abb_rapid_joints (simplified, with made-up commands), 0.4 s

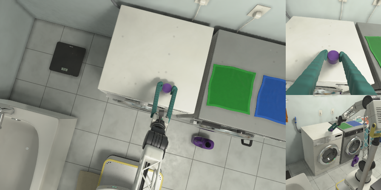R joints 4 9 122 4 4 -4, 926 -51 903, 71 -4 -71, -6 -100 0, 55. Torso joints 180. Camera 730 49 2171, 10 2 -99, 25 -97 1
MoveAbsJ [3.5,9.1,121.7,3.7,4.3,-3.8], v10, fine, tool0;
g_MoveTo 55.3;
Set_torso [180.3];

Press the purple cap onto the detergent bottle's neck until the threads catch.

MoveAbsJ [4.9,6.4,119.5,2.9,9.1,-3.0], v150, fine, tool0;
g_MoveTo 46.2;
